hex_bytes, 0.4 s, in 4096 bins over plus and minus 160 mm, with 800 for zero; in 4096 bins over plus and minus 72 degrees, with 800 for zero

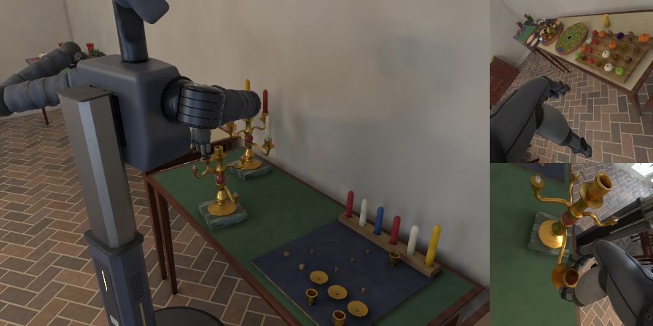R -170 677 1437, -1 97 26, 4 26 -97, 33, tips 15 23 125, 24 71 125, 6 71 125, -10 40 66, -21 40 59. L -642 466 1567, 0 100 0, 19 0 -98, 96, tips 15 12 123, 21 -106 124, 4 -106 125, -13 -107 122, -28 -104 102. Camera 889, -1 45 89, 100 3 0

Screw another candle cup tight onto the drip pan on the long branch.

7F98078047FE8358C8DD07F68168018007BA8017F87A7802800800800800800800800800800800800800000800800800800800800800800800800800800800800800
